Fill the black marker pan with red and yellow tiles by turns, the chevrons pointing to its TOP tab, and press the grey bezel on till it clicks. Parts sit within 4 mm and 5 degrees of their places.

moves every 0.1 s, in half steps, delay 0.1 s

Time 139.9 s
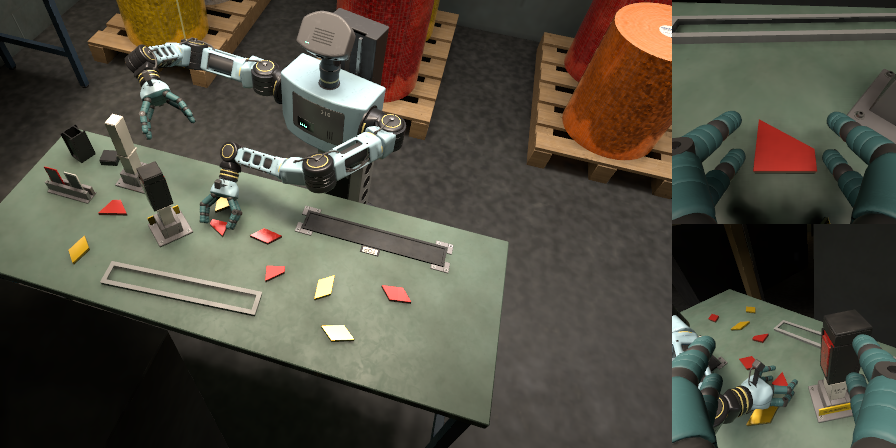C553 R394744514545534417411513457106t519439632i519562632m481562632r481438632e390763623 L423816483480557421403500525064t519540631i519460631m481460631r481541631e502768495

Rt500510499i500490499m500490499r500510499 Lt500498499i500504499m500504499r500496499
Rt500510500i500489500m500489500r500511500 Lt500491498i500515497m500515497r500485497
Rt500502500i500497500m500497500r500503500 Lt500484496i500525493m500526493r500474493
Rt500509500i500485500m500485500r500515500 Lt500478494i500532489m500534489r500466489
Rt500501500i500498500m500498500r500502500 Lt500504501i500493501m500502500r500497500
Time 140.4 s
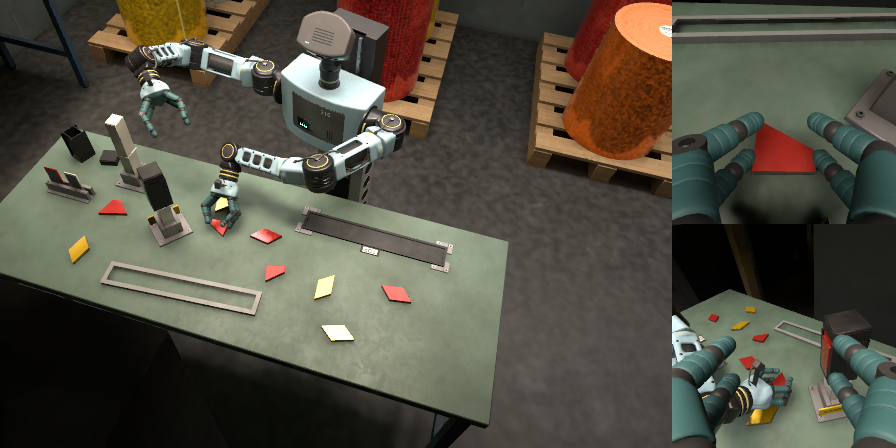C553 R394744514545534417411513457080t519452631i519548631m481548631r481452631e390763623 L423816483480557421403500525025t519522629i519481628m481467631r481533631e502768495

Rt500511500i500485500m500485500r500515500 Lt500512503m500502500
Rt500499500i500502500m500502500r500498500 Li500479506m500503500
Rt500499500 Lm500505500r500495500
Ri500505499m500505499r500495499 Li500496501m500506500
Lr500494500
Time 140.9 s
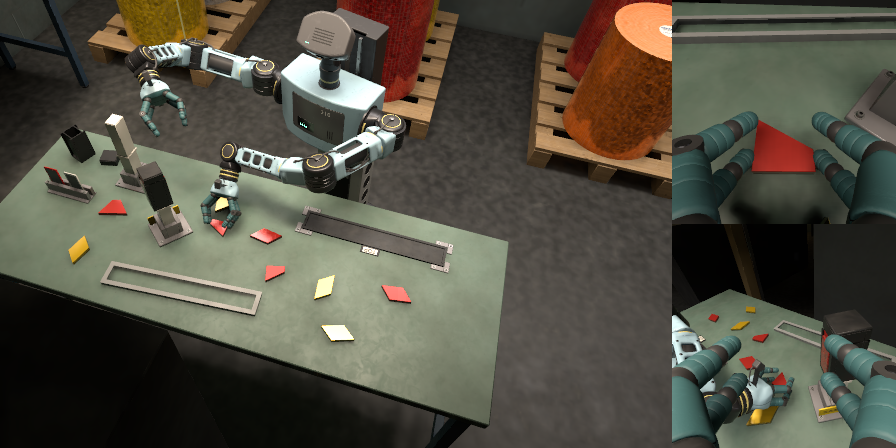C553 R394744514545534417411513457069t519457631i519542632m481542632r481458632e390763623 L423816483480557421403500525043t519530631i519471630m481466631r481534631e502768495

Lm500507500r500493500
R495496503 L502490501
R478492504499502502500 L502472501m500508499r500492499
R452484506499504504500 L502444501m500509499r500491499
R424478510500508508500 L503416505500506500500
R400472511499510510500 L501400509499514502500m500510499r500490499
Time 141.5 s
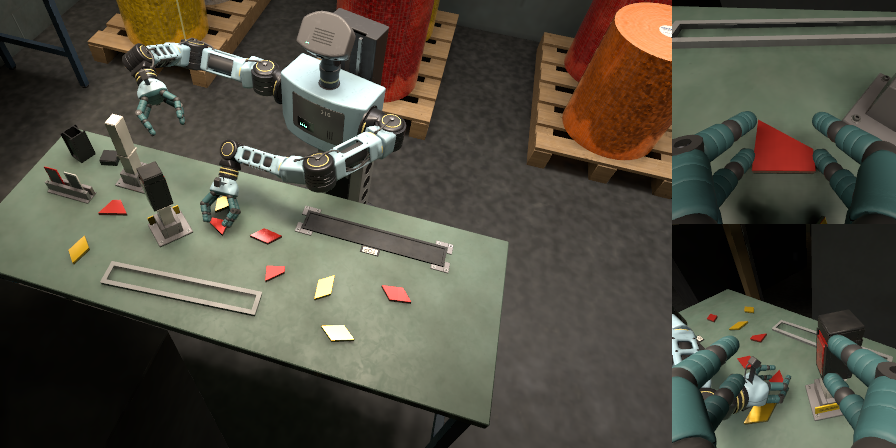C553 R391743515544534417410512458072t519456631i519544631m481544631r481456631e390763623 L423813483480557421403500525044t519531631i519470631m481466632r481534632e502766494

R385468513501514511500 L499404518500528500500
R376466514503520511500 L497416524500540500500m500511498r500489498
R376464514504526514500 L496426528500548500500
R390468512506532514500 L495432530499550502500m500512498r500488498
R415474509507534513500 L497432530499550502500
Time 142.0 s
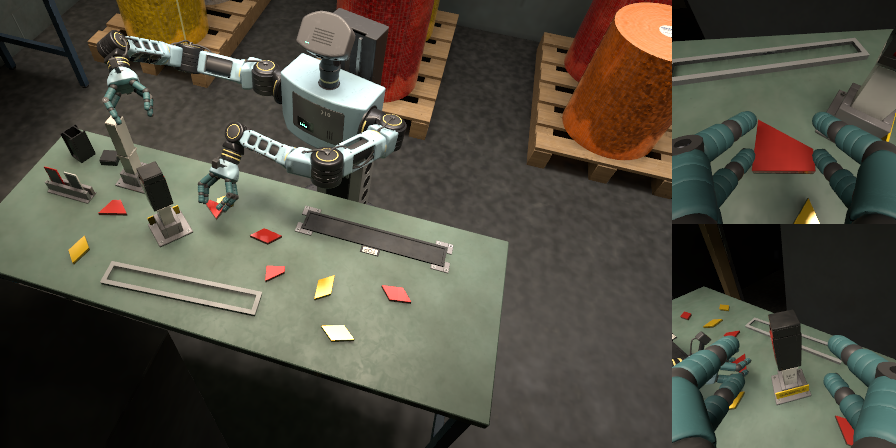C553 R367738517533537413406506467072t519456631i519544631m481544631r481456631e388761614 L422795486465558426410500543044t519531631i519470631m481467632r481533632e508756489

R444480506507532511500 L496434532500550500500
R467488505506526508500 L495436530500550500500m500513497r500487497
R482492503505518506500 L496440528500550500500
L496444526500550500500m500514497r500486497
L497448524500550500500
